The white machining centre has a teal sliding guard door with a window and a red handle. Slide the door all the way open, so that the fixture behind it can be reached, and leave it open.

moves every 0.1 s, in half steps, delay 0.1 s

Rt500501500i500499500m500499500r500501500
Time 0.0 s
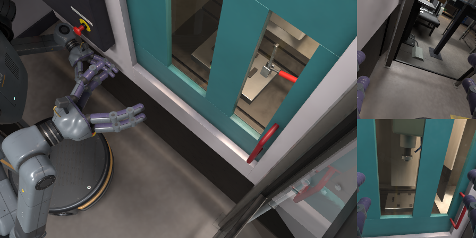C567 R464705352578507562563486423151t522413676i522587676m478587676r478413676e383791265 L414857444562529428438462431151t522588676i522412676m478412676r478588676e279811449

R510508498499500502500t500509500i500491500m500491500r500509500
R524518494499502504500t500512500i500488500m500488500r500512500
R543532487498504509500t500511500i500489500m500489500r500511500
R560546481495506512500t500507499i500490499m500490499r500510499
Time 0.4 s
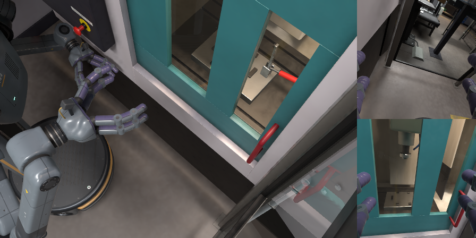C567 R468708351578509562562487423134t522423676i522577676m478577676r478423676e382791265 L414857444562529428438462431151t522588676i522412676m478412676r478588676e280811449

R568556474494508513500t500505500i500489500m500489500r500511500
R568558472495508514500t500505500i500489500m500489500r500511500
R565558472495506514500t500507500i500488500m500488500r500512500
R563558471494506513500t500508500i500489500m500489500r500511500
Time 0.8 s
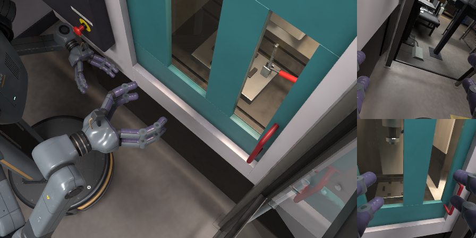C567 R482720345580520557560490420113t522431676i522564676m478564676r478436676e381791264 L414857444562529428438462431151t522588676i522412676m478412676r478588676e280811449

R565558469494508513500t500508500i500489500m500489500r500511500e504498501
R563558468497508513500t500508500i500488500m500488500r500512500
R562558469497508513500t500509500i500488500m500488500r500512500
R562558466494508513500t500509500i500489500m500489500r500511500
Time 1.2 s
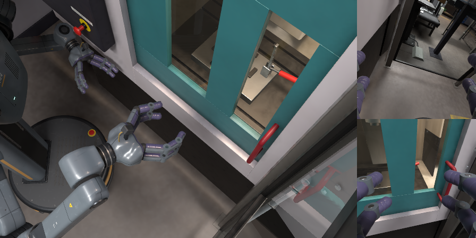C567 R497734338580530552557493418088t522441676i522549676m478549676r478451676e381790264 L414857444562529428438462431151t522588676i522412676m478412676r478588676e280810449

R562556466494506513500t500509500i500495500m500495500r500505500
R562558469497506513500t500510500i500497500m500497500r500504500
R565558472497508513500t500501500i500498500m500498500e523500510
R566558473495508512500t500508499i500485497m500485497r500515497e529502515
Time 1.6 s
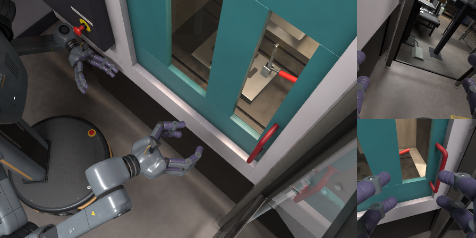C567 R511747331579540548553496416069t522453676i522542676m478542676r478458676e384788264 L414857444563529428438462431151t522588676i522412676m478412676r478588676e280810449

R568556474497508513500t500504500i500499500m500499500r500501500
R568556477495508514500t500505500
R570554481495508514500t500502500r500493501
R573552487495508512500
